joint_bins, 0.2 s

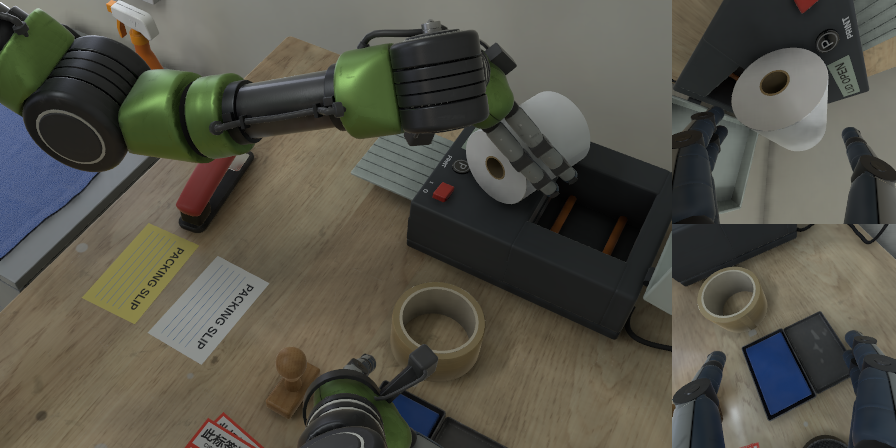R joints 18 10 108 59 -111 61, 580 -232 66, 56 26 -79, 40 -92 -2, 126, tips 0 -75 146, 12 74 147, -12 74 147. L joints -28 44 68 -57 -97 -60, 776 15 165, 66 6 -75, -5 100 4, 126, tips 0 75 145, 12 -72 147, -12 -71 147. Torso joints 616. Camera 432 -534 748, 15 62 -77, 97 -24 0

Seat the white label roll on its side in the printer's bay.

128 128 128 128 128 128 255 128 128 128 128 128 128 128 128 128 134 122 145 143 143 98 255 128 128 128 128 128 128 128 128 128 128
